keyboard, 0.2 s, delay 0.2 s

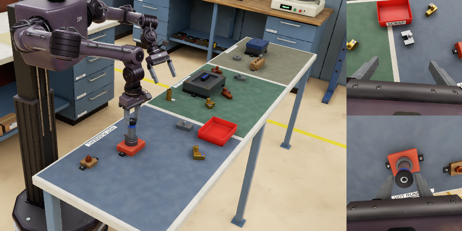R -103 820 1368, 0 100 0, -63 0 -77, 46. L 25 765 1690, 45 79 -43, -69 0 -72, 110. Base. Camera 964, 4 50 87, 100 -8 0

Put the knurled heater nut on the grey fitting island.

R> a1 r1 e23
